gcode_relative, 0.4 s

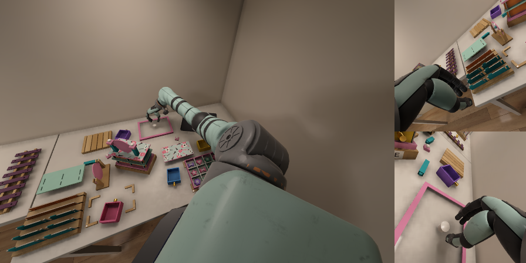R 572 -453 62, 0 0 -100, 86 50 0, 31, tips 13 17 105, 17 61 105, 3 61 105. L 423 238 195, 0 0 -100, -93 38 0, 14, tips 13 -26 105, 17 -52 106, 3 -52 106. Base. Head -59 46. Camera 66 -70 637, 31 -59 -75, -85 -52 5

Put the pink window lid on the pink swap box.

T1 G91 G1 X0.6 Y9.2 Z-18.8
T2 G91 G1 X0.0 Y0.0 Z0.0 A0.0 B0.0 C0.0 S14.1
